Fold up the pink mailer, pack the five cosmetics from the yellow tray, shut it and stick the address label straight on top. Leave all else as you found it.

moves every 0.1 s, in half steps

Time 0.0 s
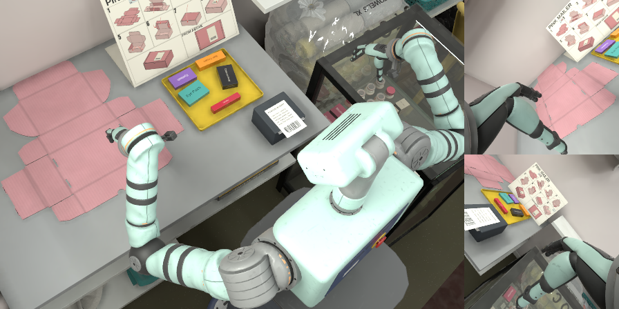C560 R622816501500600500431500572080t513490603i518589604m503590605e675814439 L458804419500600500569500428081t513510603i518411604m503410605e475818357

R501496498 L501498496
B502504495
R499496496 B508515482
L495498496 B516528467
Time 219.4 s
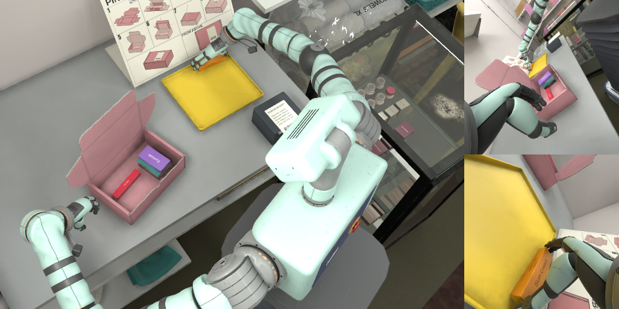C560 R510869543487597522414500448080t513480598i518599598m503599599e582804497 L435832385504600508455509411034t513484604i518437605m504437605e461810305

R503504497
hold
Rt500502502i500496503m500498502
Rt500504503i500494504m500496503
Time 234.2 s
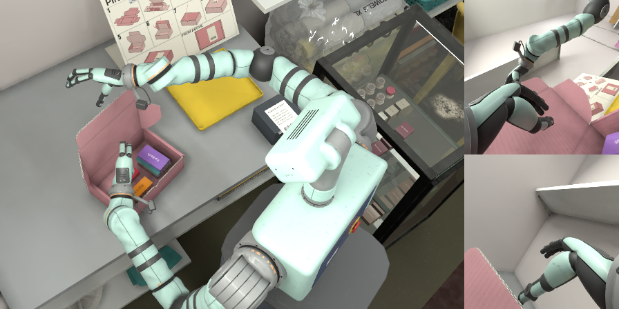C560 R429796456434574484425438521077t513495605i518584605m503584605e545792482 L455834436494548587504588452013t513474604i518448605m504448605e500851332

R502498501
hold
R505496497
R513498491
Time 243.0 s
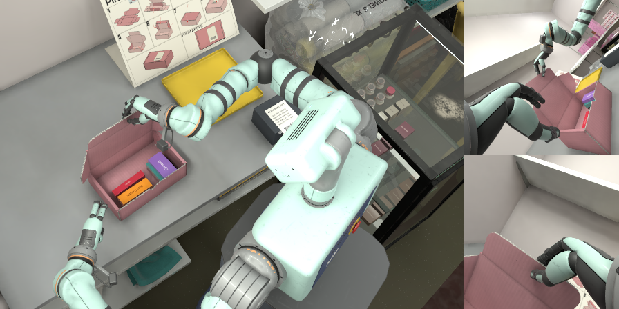C560 R457804444442581510439449561001t513529604i518545606m503543606e545794481 L444828383507574567493567426049t513492604i518430605m503429605e486829288

R517508484516500517500t500502501i500498500
R517510484517500518500t501513495i499490495m500495497
R515512484517500518500t503526486i498480489m501490494
R515514486517500518500t505535477i497474483m501487492e499514496
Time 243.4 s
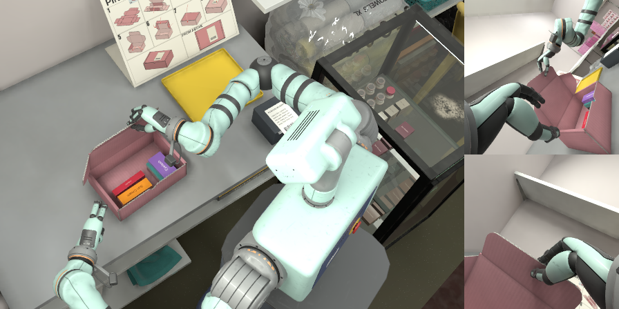C560 R460806441431569521448432552000t513532604i518542605m502540604e546799480 L444828383507574567493567426049t513492604i518430605m503429605e486829288

R512518487517500518500i498476485
R512520489519500519500t504534479i497474485m502487493
R509522490518500516500t503532480i497473484
R506522494513500512500t503531482m501485492
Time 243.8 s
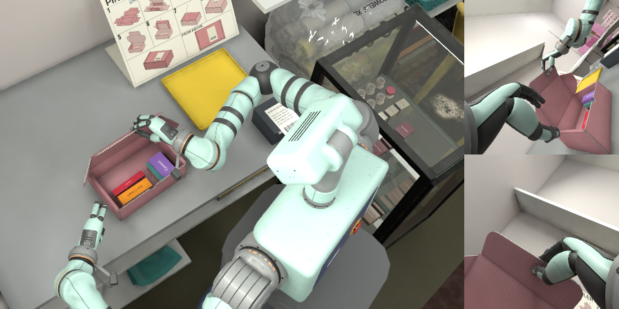C560 R463808438422556529458419542000t514534603i518544606m504542605e546803479 L444827383507574567492567426049t513492604i518430605m503429605e486829288

R503518499506500506500
hold
hold
hold
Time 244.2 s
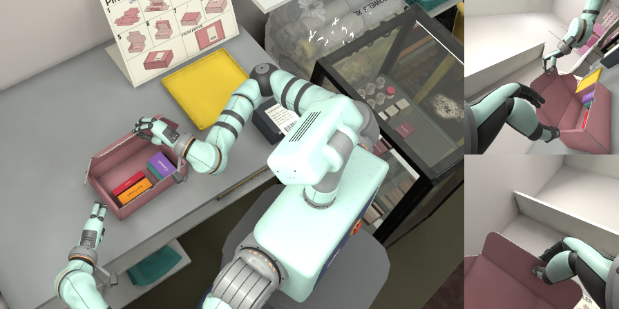C560 R463809437421553530460418540000t514534603i518544606m504542606e546804479 L444827383507574567492567426049t513492604i518430605m503429605e486829288

hold
R496512507505500504500
R496512507512500510500
R496514507516498515500e498496499
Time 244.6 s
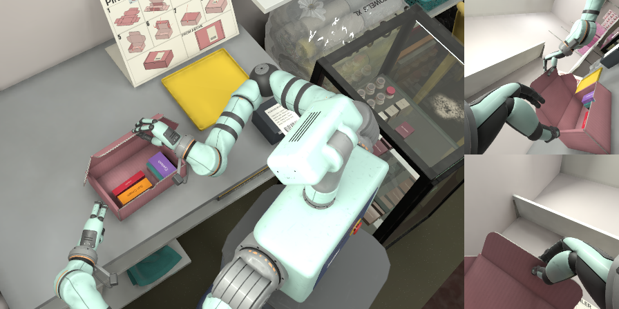C560 R463809437418547533465413535000t514534603i518544606m504541606e546804479 L444827383507574567492567426049t513492604i518430605m503429605e486829288

R498514508517498518500e498496499
R498516508514502515500
R498518508512504510500
R498520506507504504500t502531481i497472483m501484490
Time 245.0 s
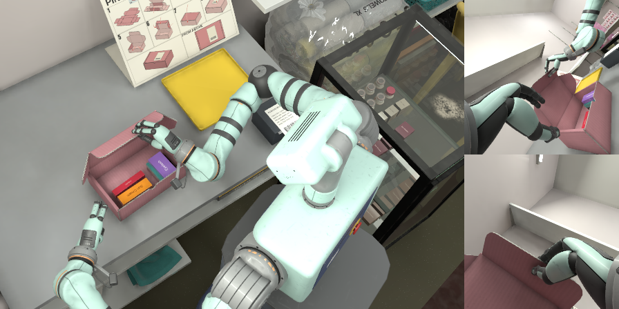C560 R463811438414534538474407526000t514534603i518544606m503542606e546805478 L444828383507574567493567426049t513492604i518430605m503429605e486829288

R499522504504506499500
R499520504
R498516506501504498500
hold
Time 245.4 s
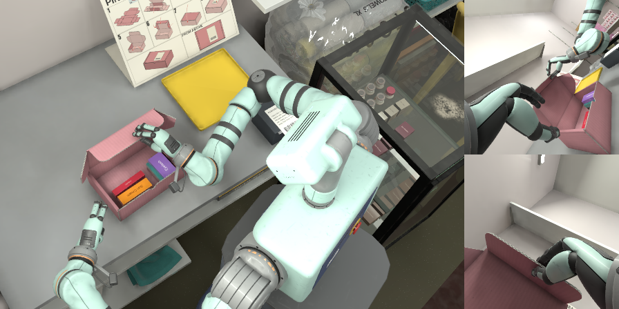C560 R463814438415533542475406524000t513533604i518542605m504542606e545808476 L444828383507574567493567426049t513492604i518430605m503429605e486829288

R501508504i497475485
hold
R501504504
L503500505497504503500t500497500i500503501m500503500
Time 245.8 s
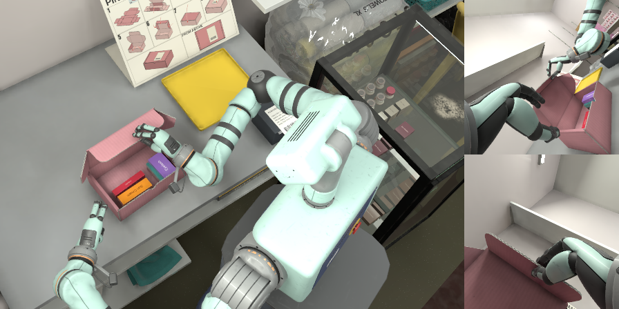C560 R463814437416533542475406524000t513532604i518541605m504542606e545808476 L444828383507574567492567426049t513492604i518430605m503430605e486829288

Ri497477486 L503510524486514512500t500495500i500505501m500505500
L502522547473528525500t500495500i500505500m500505500
L501536565461540538500t500495500i500505500m500505500
L501544578452546546500t500496500i500505500m500505500
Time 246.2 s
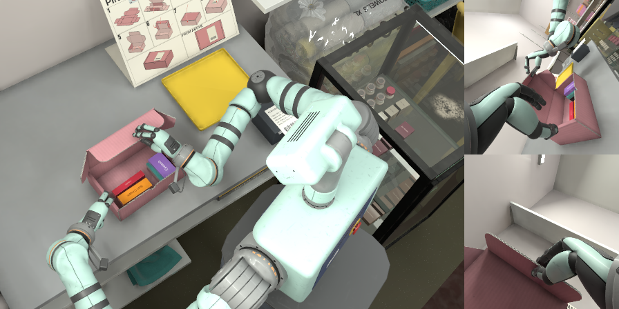C560 R463814437416533542475406525000t513532604i518541605m504542606e545808476 L444835394503589546461544419038t513486605i518436605m503435606e474824296

Rt503532481i497477487 L502546580450548547500t500496500i500504500m500505500
L504546575452548546500t500496500
L505554552467534534500t500491499i500506499m500503499
L504562528481518519500t500499500i500503500m500503500
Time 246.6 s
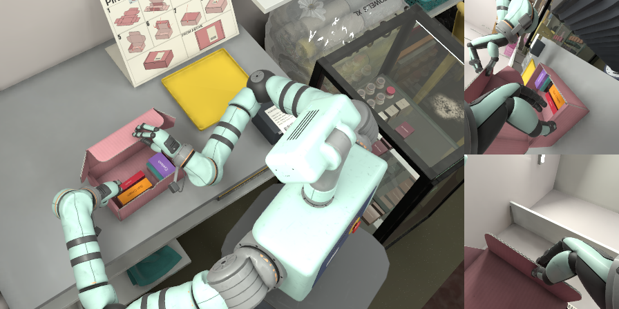C560 R462814438416533542475406525000t513532604i518541605m504542606e545808476 L444846406487597521431507428029t513482604i518440605m503440605e460817317

L503564511t500496500i500505500m500505500e515532526
L503556503t500497500i500504500
L504538501i500505500m500505500
L502518501499500502500t500496500i500505500m500505500
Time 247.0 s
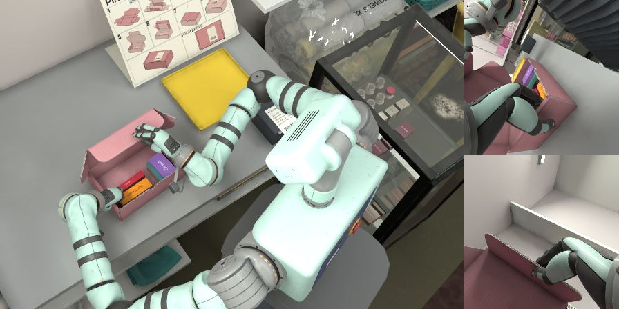C560 R463814438416533542475406525000t513532604i518541605m504542606e545808476 L444859407485597519429502430019t513477604i518446605m503445605e463823320

R501504504 L502506501t500496500i500505500m500505500
R501506504 Li500505500m500505500
R501512504501504498500 Lt499496500i500505500m500505500
R501518504503506499500t502525488i498483491m501488493 Lt499496500m500501500
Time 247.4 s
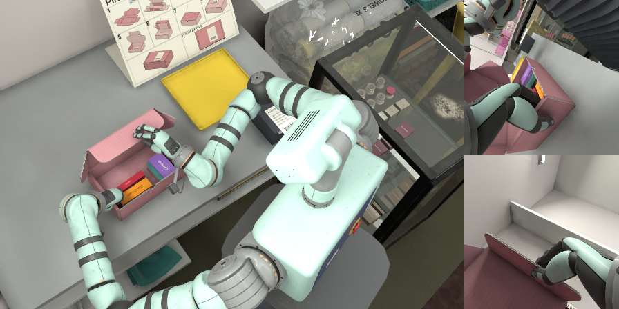C560 R463815438416533543475406524000t513532604i518541605m504542606e545809475 L444860407484597518429502430011t513474604i518450606m503450606e464823321

R499522502501510496500t500509497i499494498m500495498 Lt500496500i500500499
R500526500500516492500t500499500i500501500m500499500 Lt500496500m500500499
R500528500500516487500t501499500i500501500m501499499e493524475 Lt500496500
R500526500496514486500t501499500i500501500m501498498e494518477 Lt501492497i500508498m500505498
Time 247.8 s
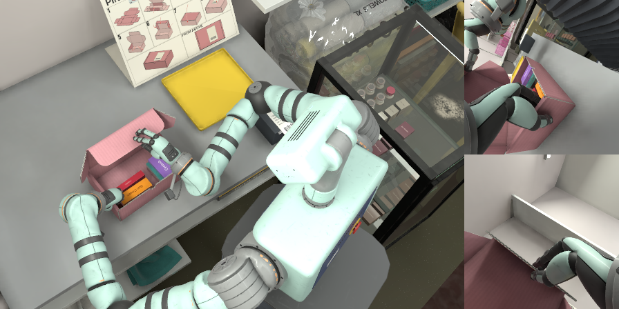C560 R463819437423536552474407525006t511527605i518544606m504548608e544814470 L444860407484597518429501430008t513470605i518450605m503449606e464823321

R502524501491508487500t501500499i500503500m501498497 Lt502479491i499517494m500509496
R501524503490504486500i500502500 Lt504469482i498524489m501514494
R499524504488502486500t502498499i500509498m500503497 Lt505468481i498523487
R496524505486500485500t502503499i500510498m499497496 Lt505468481i498523488m501513494
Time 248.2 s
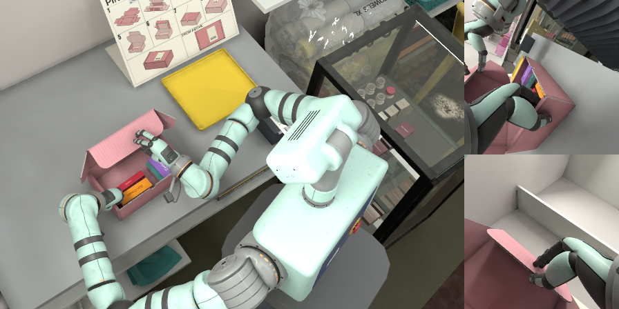C560 R463824437428546552467411532018t512522605i518548606m504558607e545817468 L444860407484597518429502430004t513468604i518453605m504451605e464823321

R495524509485500487500t502498499i500516497m499499496
R494520513487500488500t501492499i500515498m499502496
R491516514488500490500t500488500i500512500m499509497
R491514516492500493500t499492500i500505501m499510498
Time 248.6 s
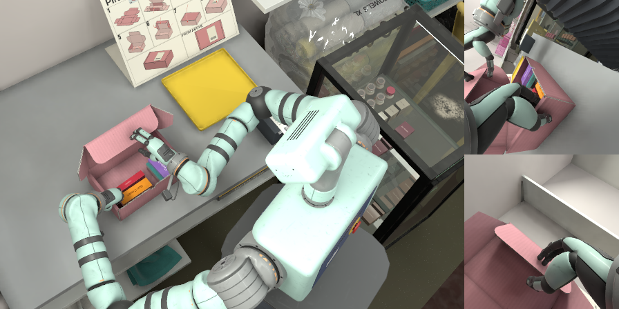C560 R461828439432555548460417539036t513515604i518565604m503564603e545817468 L444860407484597518429502430004t513468604i518453605m504451605e464823321

R490514518t499497500m500507499
R488512517m500503500e493486508
R492508512m500500501
R499502504m500497502
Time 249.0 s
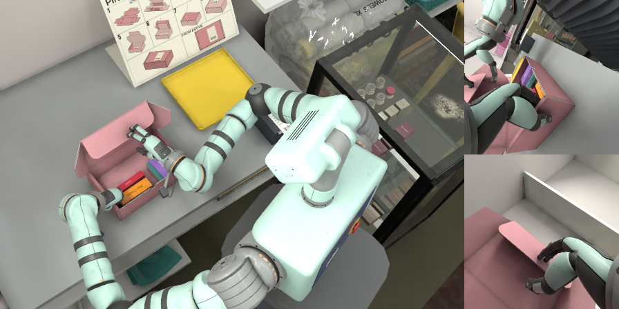C560 R459831441432556547460418540041t513514604i518565605m503570603e545816470 L444860407484597518429502430004t513468604i518453605m504451605e464823320

R511490493m500496502
R520480481m500495502
R524470476t500500501m500495502
R522462477m500495501
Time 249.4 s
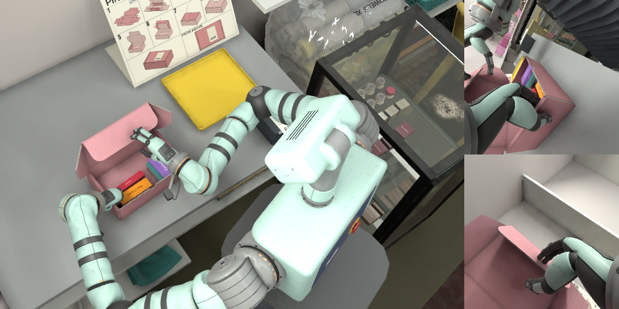C560 R463826437432557547459418540039t512513604i518565605m503566605e545817469 L444860407484597518429502430004t513468604i518453605m504451605e464823320

R515454484e495494496
R514452488m500497500e492488500
R524460482
R535472475
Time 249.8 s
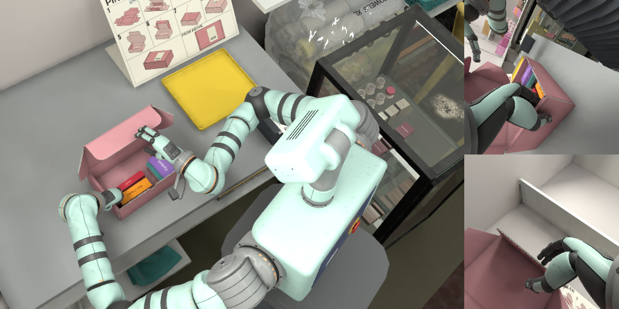C560 R466818434432557547459418540038t512514605i518565605m503563606e545817468 L444860407484597518429502430004t513468604i518453605m504451605e464823320

R540484473m500501500
R540494473
R526498483
R510498495
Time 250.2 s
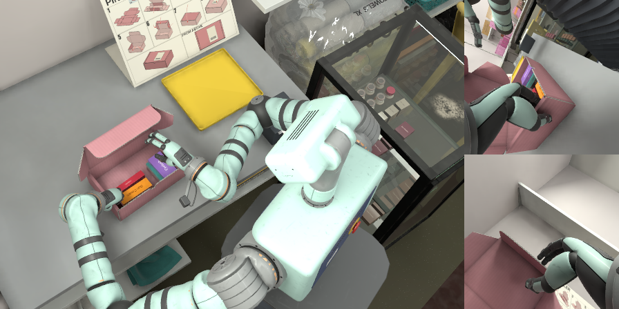C560 R473816429432557547459418540038t512513605i518565605m503564606e547823464 L444860407484597518429502430004t513468604i518453605m504451605e464823320

hold
hold
hold
R508512502493496487500t500504499i500498500m500496499
R512528508487492475500t500506499i500496500m500494499e512500514
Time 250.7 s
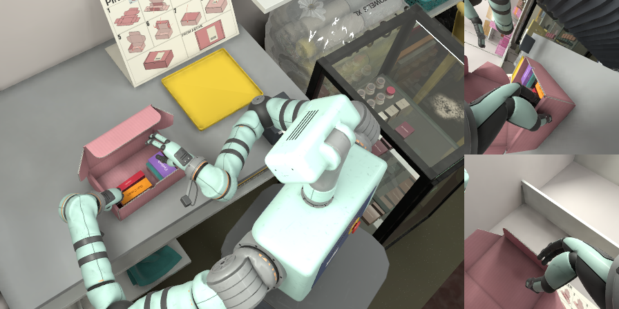C560 R474818429434560545455420541037t513514605i518565605m503564606e547823465 L444860407484597518429502430004t513468604i518453605m504451605e464823320

R514540510483490466500m500494500e517500520
R515548513481490461500t500504500i500496500m500495500e521502521
R517550514478488457500t500503500i500496500m500495500e523502522
R514552515478488456500t500503500i500496500m500495500e523500522
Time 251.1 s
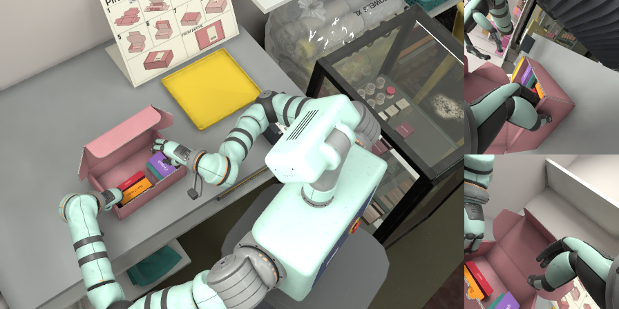C560 R477831431455585528429447547025t513520604i518559605m503556605e552824469 L444860407484597518429502430004t513468604i518453605m504451605e464823320

R509554518479490458500t500503500i500496500m500495500e518494522
R507558519478490462500t500503500i500496500m500495500e515488526
R502560521480490464500t500503500i500496500m500495500e513486527
R500560521481492467500t500504500i500496500m500495500e510486522
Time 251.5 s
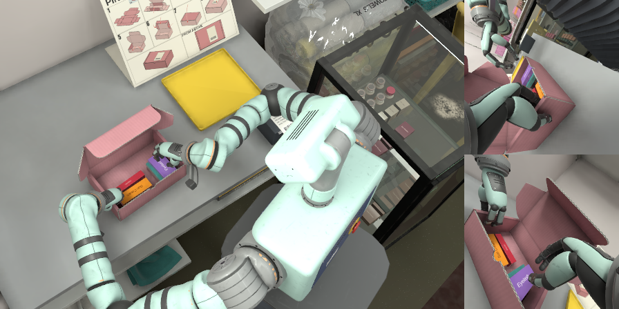C560 R479845435481597511414477547016t513523604i518554605m503550605e555822474 L444860407484597518429502430004t513468604i518453605m504451605e464823320

R502554515486494477500i500496500m500495500
R501546509491496487500t500504500i500496500m500495500
R503536503t500504500i500496500m500495500
R504524501t500504500i500496500m500495500
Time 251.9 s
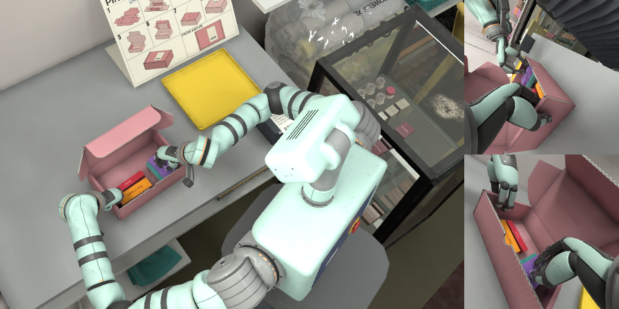C560 R479855437489599506412488546008t513527604i518550605m503545605e557822476 L444860407484597518429502430004t513468604i518453605m504451605e464823320

R501514503t500504500i500496500
R497510503t500503500i500496500
R490510512t500503500i500496500
R484510518t500504500i500495500
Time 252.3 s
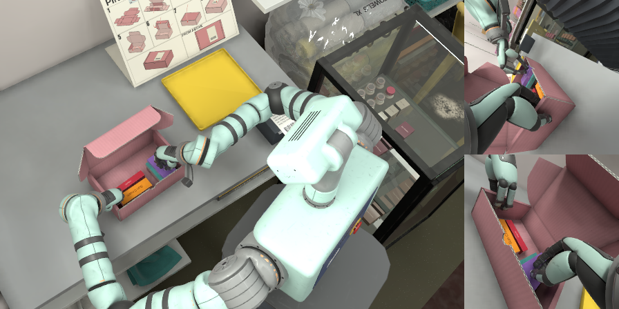C560 R478856437489599505412488546001t513530604i518546605m503541605e557822476 L444860407484597518429502430004t512468604i517453605m504451605e464823321

R481510521
R483508522t499504500i500497500
R486508519t499504500
R489506515t499504500
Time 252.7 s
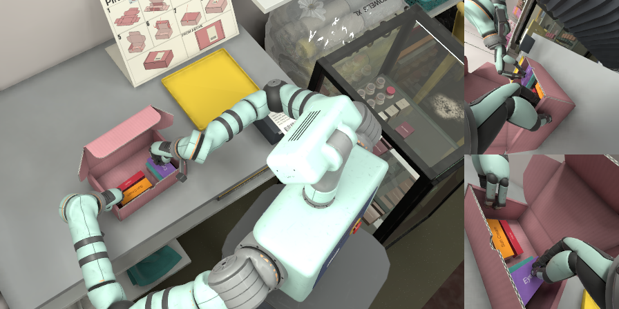C560 R474856441490599505412488545000t514533605i518543606m503541605e556820477 L444860407484597518429502430004t512468604i517453605m504451605e464823321

R495492511t499501500i500498499e494488505
R498476506t500510496i499492497m501497498
R502464501t501514495i499489496m501496498
R504462499t500505498i499496498m500499499
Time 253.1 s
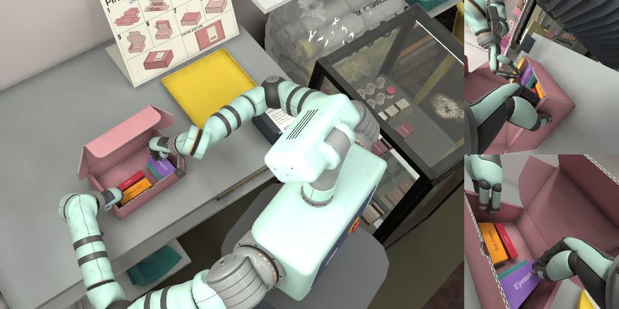C560 R473851442489599505412488546000t513536604i519542605m504540605e555818478 L443860408484597518429502430004t512468604i517453605m504451605e464823320

R504474499t500502499i499497499
hold
R503496499
hold
R502496501502498501500i500497499m500501500
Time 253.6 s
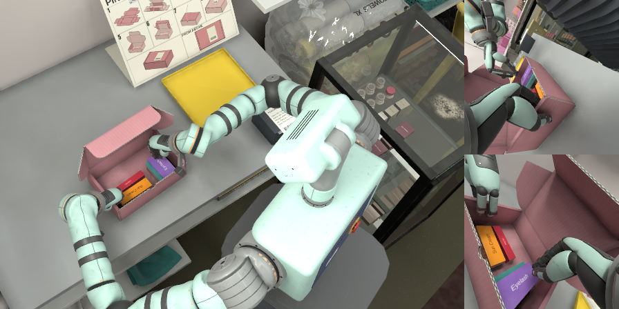C560 R473849442489599506412488546000t512534604i518542605m503540604e555817478 L444860407484597518429502430004t512468604i517453605m504451605e464823320

R504496499505488497500t500495501i500506501m500509502
R505496497510474495500t500479502i501523502m499520503
R506496495514462494500t500469501i501534501m500533501
R506496494517454493500t500472499i500530499
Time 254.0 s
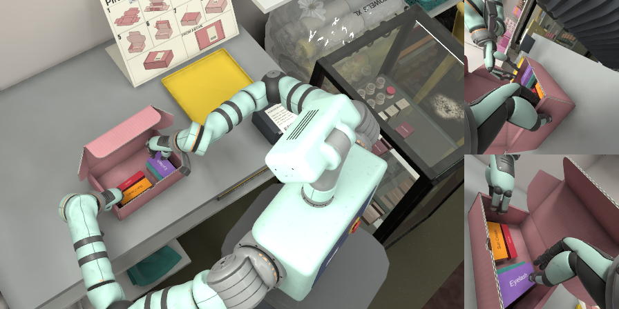C560 R474849441491599511405488528026t512519606i518557608m503558607e555814481 L444860407484597518429502430004t512468604i517453605m504451605e464823320

R506496494519450493500i500520497m501518498
R508496496519450493500i499510497m501508499e501462523
R508496494518450491500t500497500i500504498
R506496494518450491500
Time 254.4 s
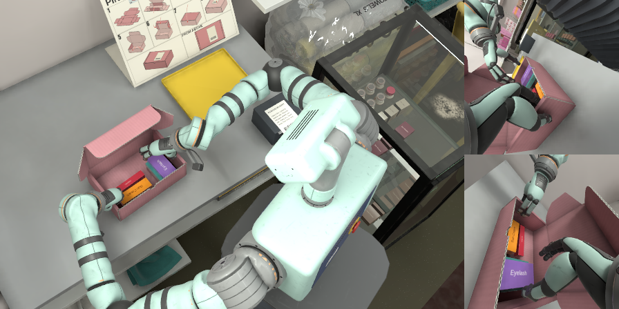C560 R475849441491597521401492494061t512502604i518577606m504576606e556806485 L444860407484597518429502430004t512468604i517453605m504451605e464823320

R506496494519450491500
R508496494519452491500
R508498496517452493500
R505500497515456492500
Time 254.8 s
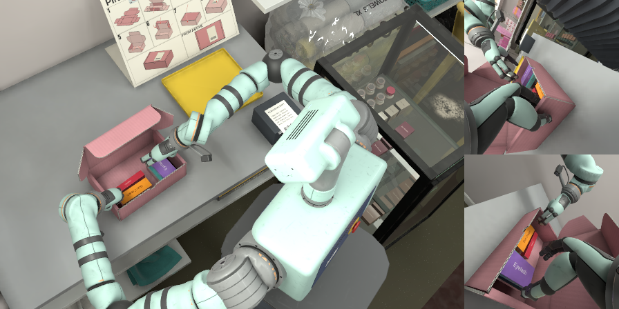C560 R476849439486594532412503452063t512501605i518577605m504577606e555800488 L444860407484597518429502430004t512468604i517453605m504451605e464823320

R504512501510472495500
R501526503505486497500
R499528504
R499522504
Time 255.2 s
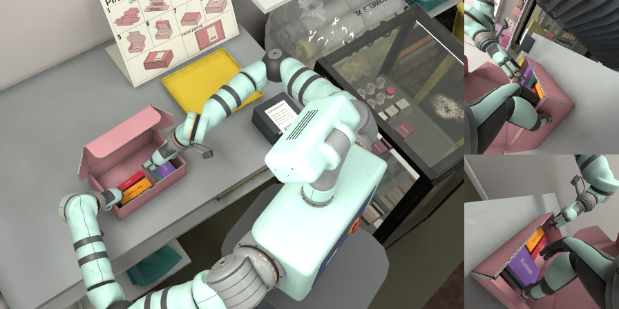C560 R475853440484592535420508441063t512501605i518577605m504577606e555800487 L444860407484597518429502430004t512468604i517453605m504451605e464823320

R501510503
hold
R503498499
hold
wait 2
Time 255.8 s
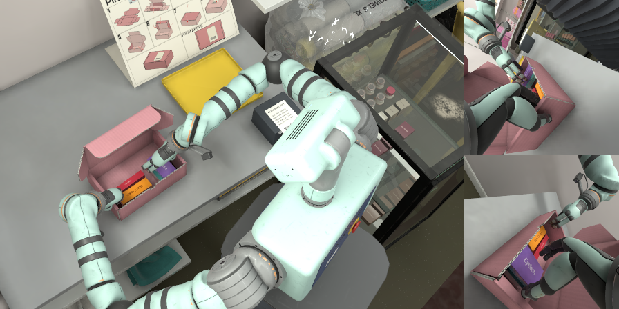C560 R475855440484592535420508441063t512501605i518577605m504577606e555801487 L444860407484597518429502430004t512468604i517453605m504451605e464823320

R504508499
R502522501
R501532503
R501538503t500501500i500496500m500497500 Lt506468481m500512494
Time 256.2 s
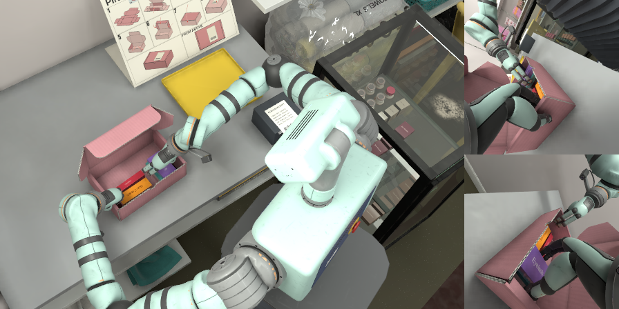C560 R475861441484593535420508441062t512502605i518577605m504577606e555804486 L444860407484597518429502430004t512468604i517453605m504451605e464823320

R502540501t500507500i500494500m500495500
R504534501t500509500
R504520501t500503500i500494500m500495500
R501508503i500497500m500499499
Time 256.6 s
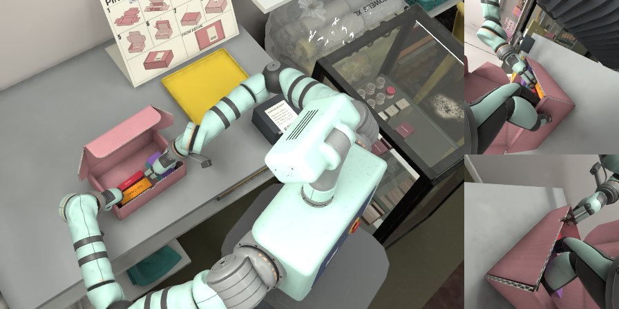C560 R475868441484592535420508441051t512507605i518571605m504572606e556809484 L444860407484597518429502430004t512468604i517453605m503451605e464823320

Rt501506500i500493500m500497499
Rt501515499i500490499m500496499
Rt501517498i499489499m500495499
Rt501518497i499485498m500492499
R499498504502500501500t501518497m500492499
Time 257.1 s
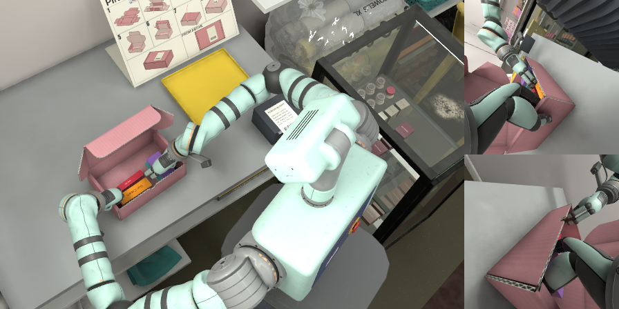C560 R475868441484592535420508441048t513510605i518570605m504571605e556809484 L444860407484597518429502430004t512468604i517453605m503451605e464823320

R496498507503500503500i500485498
R492498512505500504500
R488498517506500506500t501517498i500487499
R488498517508500507500t501516498i500488499m500495499
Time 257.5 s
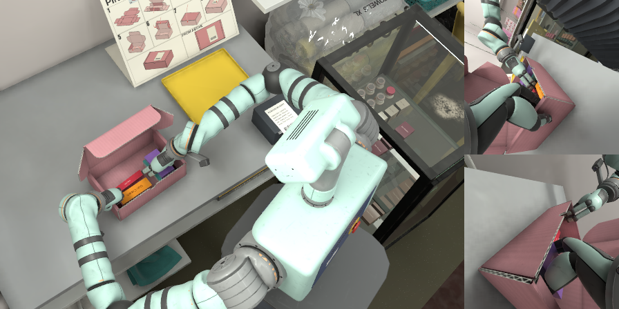C560 R472868443481591537420508441047t513509604i518568605m504569605e556809484 L444860407484597518429502430004t512468604i517453605m503451605e464823320

R491498516507500504500t500512499i500491500m500496500
R493498510505500504500t500504500i500497500m500499500
Rt500499500i500501500m500501500
Rt500499500i500501500
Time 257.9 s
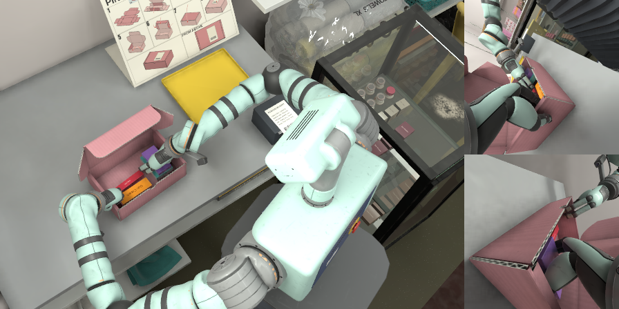C560 R470868446479589541420508441049t513507605i518569605m504570605e556810484 L444860407484597518429502430004t512468604i517453605m503451605e464823320

R502498501t500499500i500502500m500502500
Rt500498500i500503500m500503500
R502496501t500495500i500507500m500506500
R503490499t500494500i500509500
R503482497501500503500t500496500
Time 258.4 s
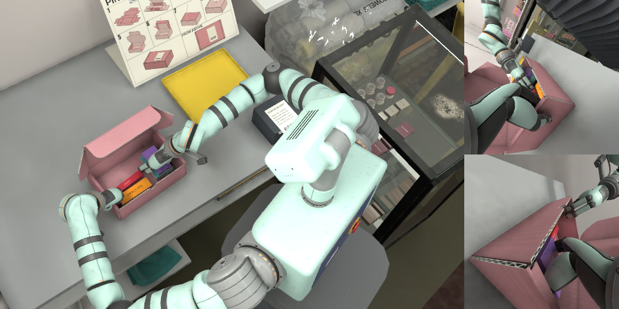C560 R470867446479589541419508441059t513503605i518576605m504575605e556809484 L444860407484597518429502430004t512468604i517453605m503451605e464823320

R505462497505500504500i500502500
R508444494508500507500
R514434490
R518432483
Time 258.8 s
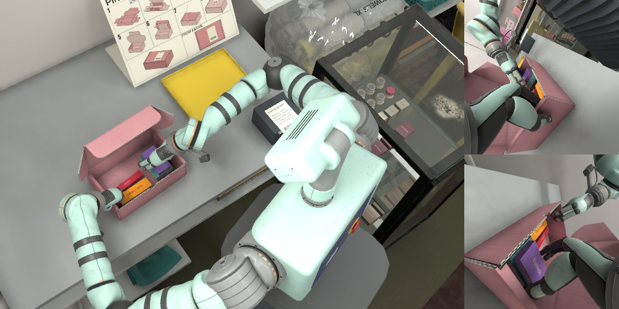C560 R472857444475586544419507441062t513502605i518578605m504576605e556805486 L444860407484597518429502430004t512468604i517453605m503451605e464823320

R518440483
R515452484
R509470490
hold
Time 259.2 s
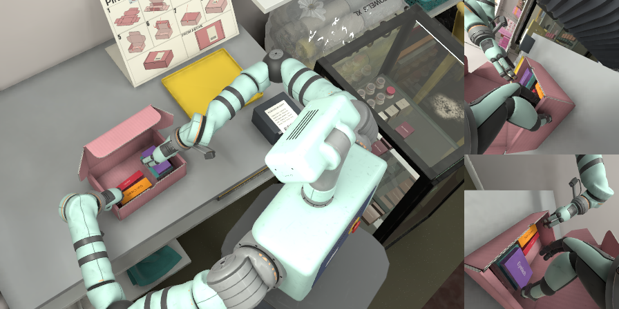C560 R474847441475586544419507441063t513501605i518578605m504576605e555800488 L444860407484597518429502430004t512468604i517453605m503451605e464823320

hold
hold
R512488502494500500500t500502500i500497500m500497500 Lt504475488i499518492m501509496
R523478501485500500500t500503500m500499500 Lt501491497i500506498m500503499
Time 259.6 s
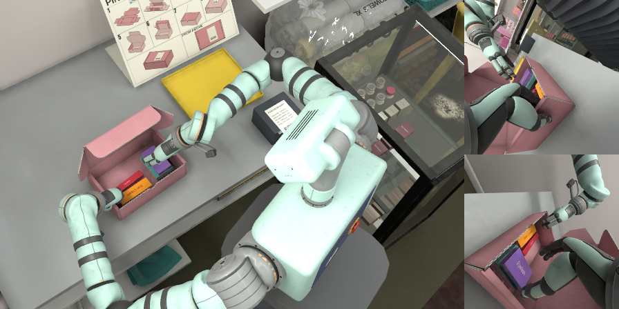C560 R476845441476588541419505441061t513502605i518576605m504575605e556800488 L444860407484597518429502430004t512468604i517453605m503451605e464823320

R535470502475500499500t500514500i499490500m500495500 L504496501t500501500i500499500m500499500
R544464507469500499500t500503500i500497500m500498500 L504494501t500501500i500499500m500499500
R548460507467500498500t500511500i500492500m500495500 Lt500501500i500498500m500498500
R546458506467500498500t500496500i500502500m499500500e558472530 L504488501t500499500i500500499m500500499
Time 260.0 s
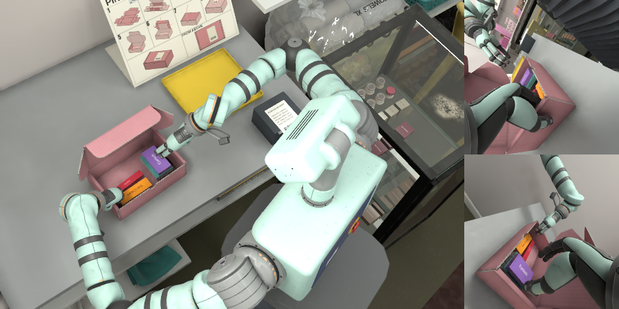C560 R484839442476594523419494441049t513509605i518571605m504572605e567797495 L444860408484597518429502430009t512472604i518451606m503450606e464823320

R538456512469500499500 L504464499t500502499i500497499m500497499
R531454516473500498500 L503440499i500497500
R521450521478502495500m500501500 L495416496500500494500t501508499i500492500m500492500
R515448526483504495500 L486398490500498485500t501513500i500487500m500488500
